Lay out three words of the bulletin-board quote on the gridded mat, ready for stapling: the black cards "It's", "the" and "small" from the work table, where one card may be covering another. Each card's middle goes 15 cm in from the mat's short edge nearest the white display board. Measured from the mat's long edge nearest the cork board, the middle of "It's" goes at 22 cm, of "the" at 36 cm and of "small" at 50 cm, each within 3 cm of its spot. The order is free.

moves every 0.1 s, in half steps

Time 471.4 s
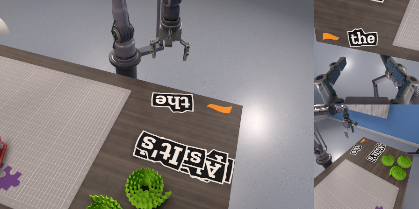C550 R517658439503600497401504514106

R500500500500500500495
R503510497496500501500
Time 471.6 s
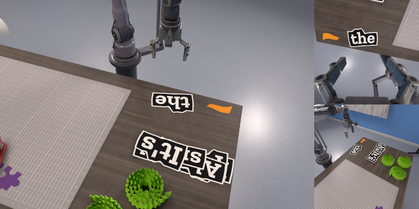C550 R517659439503600496401504514106

R509526490491500502491
R513548481482502504500
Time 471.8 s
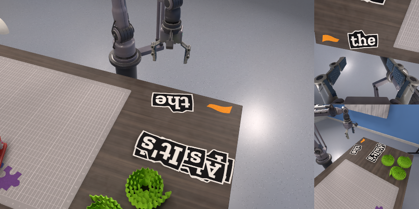C550 R519662437502600492401503514106

R517564476474502505486
R517576476467502508500
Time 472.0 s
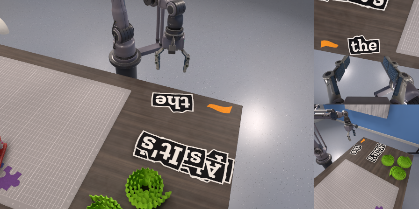C550 R521670435500598481401502514092

R517584476463502509500
R515586475463504509500
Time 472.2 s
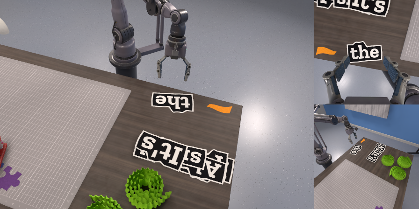C550 R522680432496594467401501515092

R514584477463504509500
R513578483467502506500
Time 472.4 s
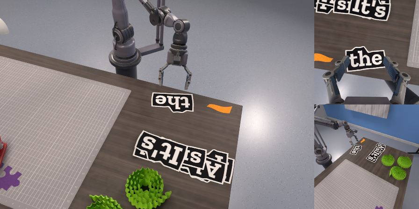C550 R524687430493590457401500517092

R509570488476500504500
R506556491487500503500
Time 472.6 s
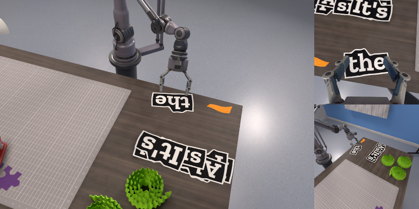C550 R525695429492585449401500517092

R503538495
R501522496
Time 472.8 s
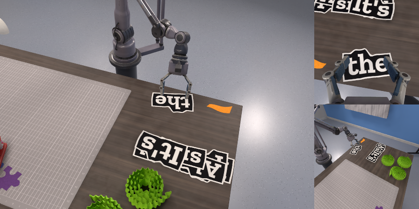C550 R525700428491584447401500517092

hold
hold
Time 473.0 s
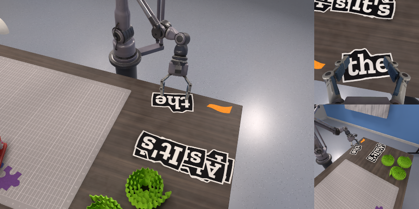C550 R525701428491584447401500517092

hold
R501510504
R502526507500502500500
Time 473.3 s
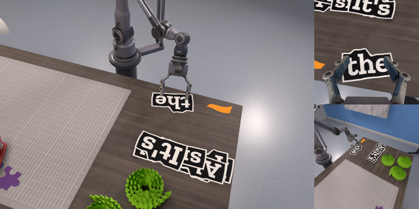C550 R525701428491584447401500517092

R502536507
R501538504
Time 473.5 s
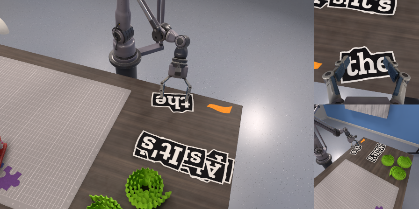C550 R526705429491584447402500518092

R501534502
R500526500
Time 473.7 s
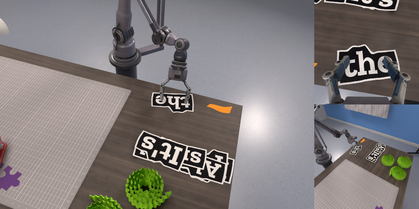C550 R526709429491584447402500518092

R500516500
R501508498
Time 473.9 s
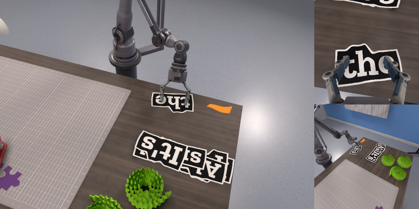C550 R526711429491584447402500518092

hold
R500504500502502501487
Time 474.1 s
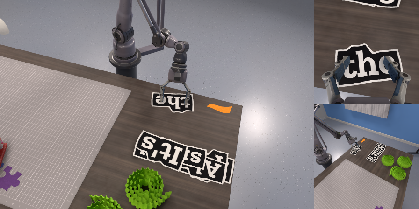C550 R526711429491584447402501518093

R502502501
R504502499499500502490
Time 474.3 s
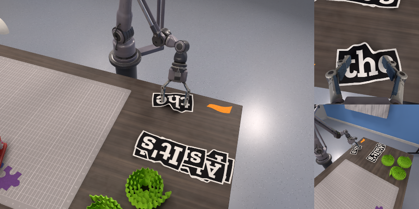C550 R526710429491584447402500518081

R509506498499500502490
R513504499500500500490
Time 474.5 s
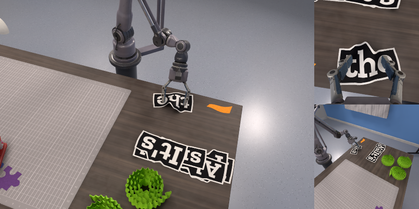C550 R526711429490584447402500518082

R515502500502500499490
R515506500502500499490
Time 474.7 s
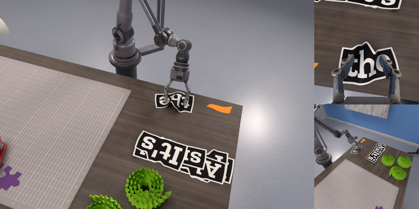C550 R528710429490584447402500518072

R515504498500500500490
R513506499500500500490
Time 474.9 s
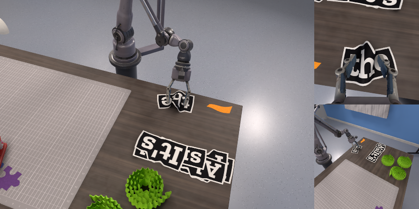C550 R529710429490584447402499518063

R515496498501500498490
R514486495502500499490
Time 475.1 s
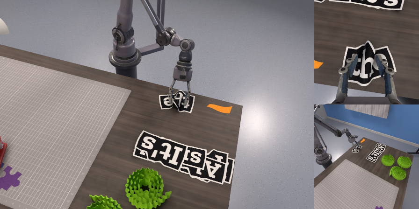C550 R531709429490584447402500518054

R510460492
R505434491
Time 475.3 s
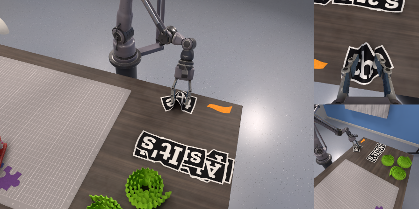C550 R532705428490584447402499518046

R489420487
R471414484
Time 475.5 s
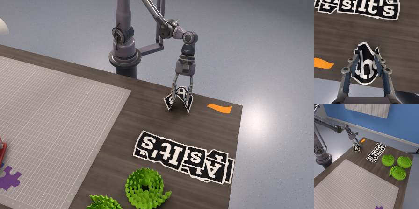C550 R531697427490585448402500518046

R470434488
R485468496
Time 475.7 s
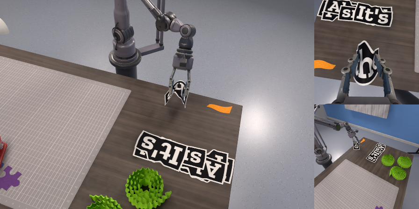C550 R528689425490585448402500518046

hold
hold
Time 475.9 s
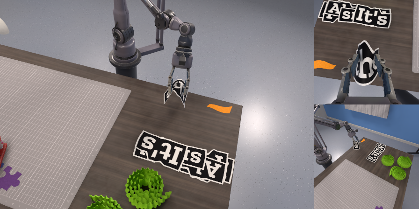C550 R528688425490585448402500518046

R495500497
R472498490498502499500
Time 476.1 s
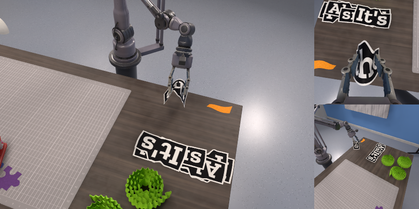C550 R527688425490584447402500518046

R442496485
R421496479500504500500
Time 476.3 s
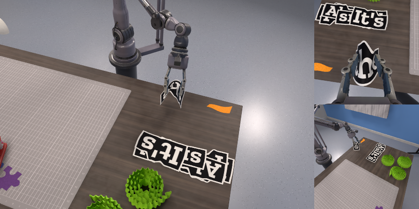C550 R521687423490584447402500519046

R410496474500508500500
R404496472500510500500
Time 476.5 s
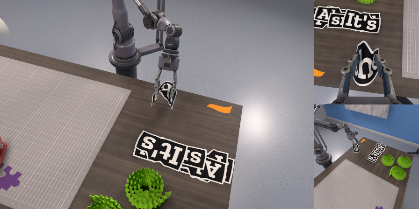C550 R512687420489584447402500521046

R402496472499508502500
R404496472499508502500
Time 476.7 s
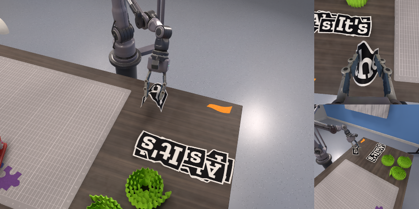C550 R503686418487584448403500524046

R404498472498510501500
R404498472498512501500
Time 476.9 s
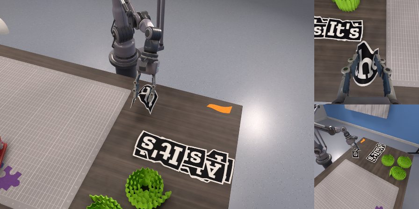C550 R490686414485584448404500528046

R404498472499510502500
R404500472500510500500
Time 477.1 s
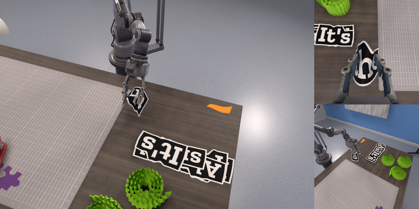C550 R480686411483584449405500532046

R404502472498510501500
R404504472498510501500
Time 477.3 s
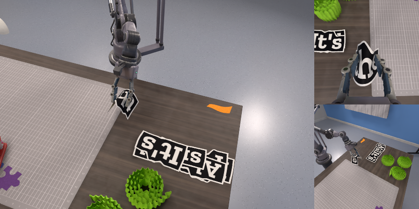C550 R469686407481584449406500535046

R406504473499510502500
R404504470499510502500
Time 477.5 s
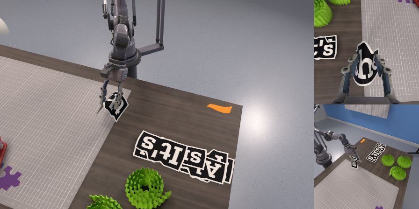C550 R458687404479584449408500538046

R404508470499510502500
R406512473498508501500
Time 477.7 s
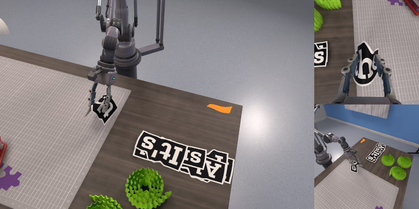C550 R448687401477583450409500542046

R406516473498508501500
R414524475
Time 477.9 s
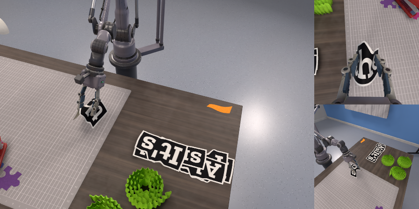C550 R437689398476583450410501544046

R425532478500502500500
R454536488
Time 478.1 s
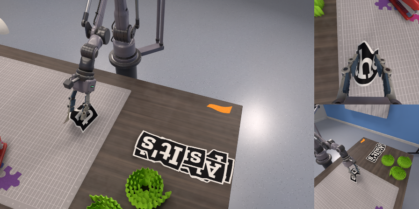C550 R429693395476583450411501545046

R482534497500502500524
R498530501
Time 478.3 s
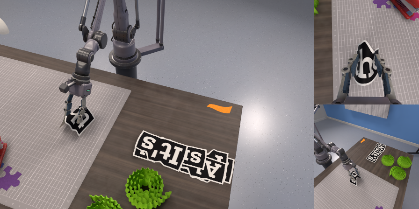C550 R426697395476583450411501545047

R502524501499500502540
R502518501501500502540
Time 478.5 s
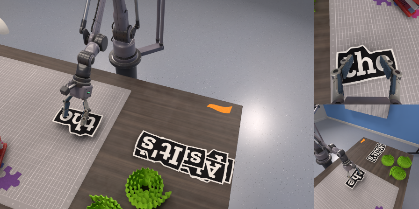C550 R426699395475583450411501545087

R500514500502500501519
hold
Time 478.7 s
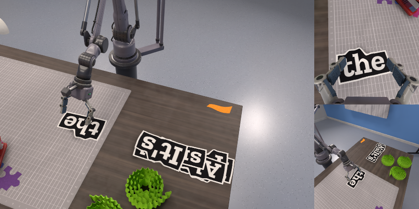C550 R426701395475583450411500545106

R500502500
hold
hold
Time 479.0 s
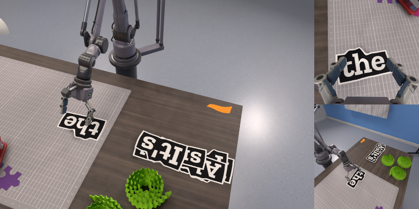C550 R426701395475583450411500545106

R512504501500502500464
R525510500500504500500
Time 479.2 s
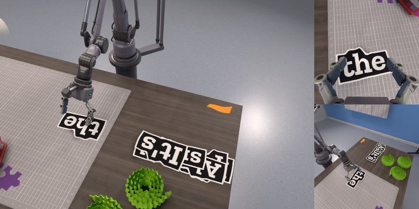C550 R427702395475583450411500546103

R523522500500504500500
R514530502500504500500
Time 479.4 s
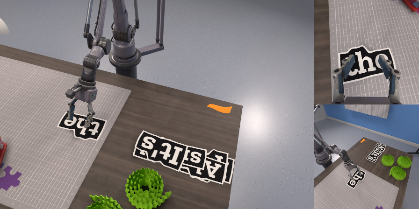C550 R430704395474583451412500547069

R508520502
hold
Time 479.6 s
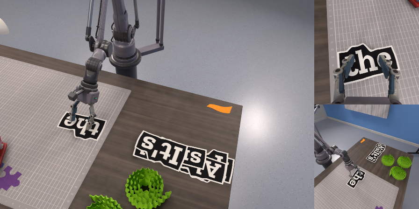C550 R431706395473583451412500548070

R500500500
hold
R500502500
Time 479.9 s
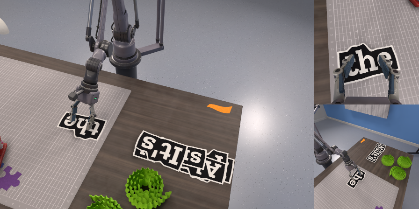C550 R431706395473583451412500548070

R499512498
R499522498
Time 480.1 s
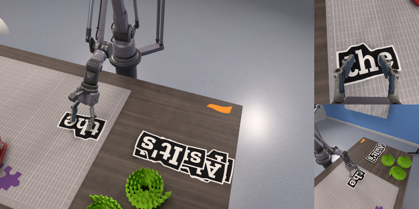C550 R431708395473583451412500548070

R499520498
hold
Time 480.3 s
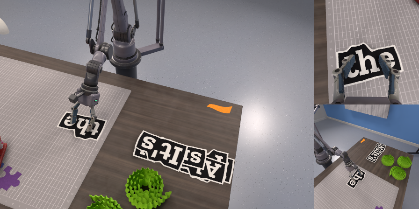C550 R431709395474583450412501548071

hold
R497506503
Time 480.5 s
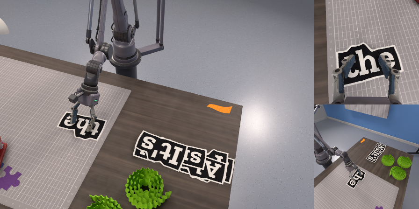C550 R431709395474583450412501548070

R490506506
R483506508
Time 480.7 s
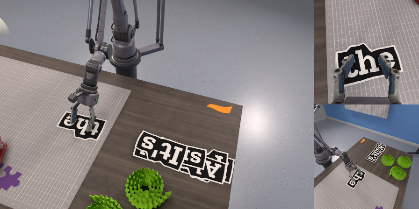C550 R431709395474583450412502548070

R478506511
R478506511
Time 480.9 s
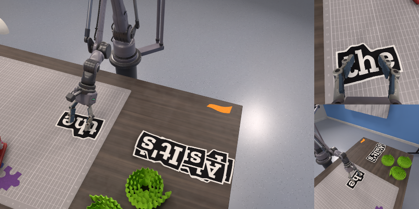C550 R428709396474583450412502548070

R478506511
R478502511
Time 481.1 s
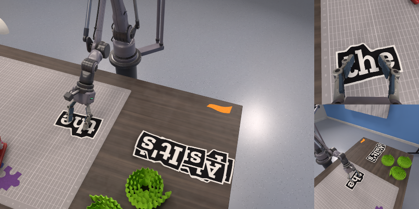C550 R426709397474583450412502548070

R485494509
R494482500
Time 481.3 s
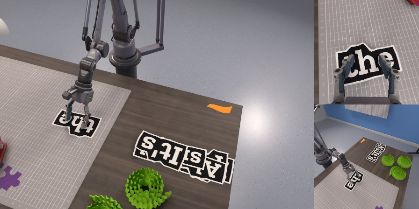C550 R425708398474583451412501548070

R497466495
R497458495
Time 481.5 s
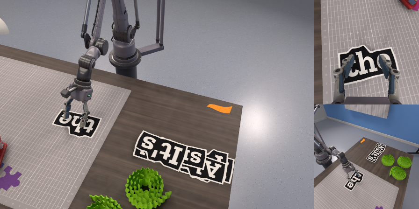C550 R425705397473583451412500548070

R499470498
hold
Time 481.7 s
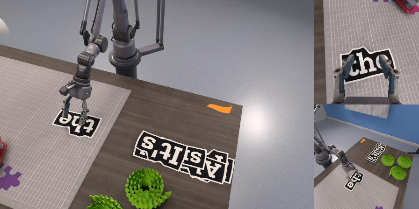C550 R424701397473583451412500548070

hold
hold
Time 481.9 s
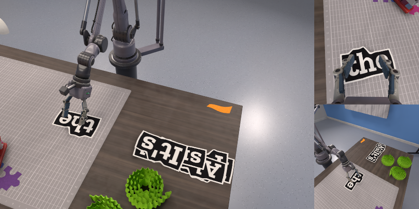C550 R424701397473583451412500548070

R509480496500500500491
R525460492498498499482
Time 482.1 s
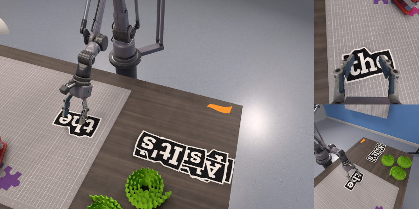C550 R426698396473583451412500548064

R550450484
R572450478500498500488
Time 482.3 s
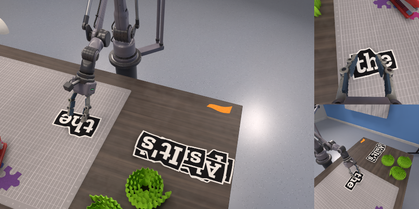C550 R432692394474583450412500547048

R588458474499496502500
R597468470498496501491
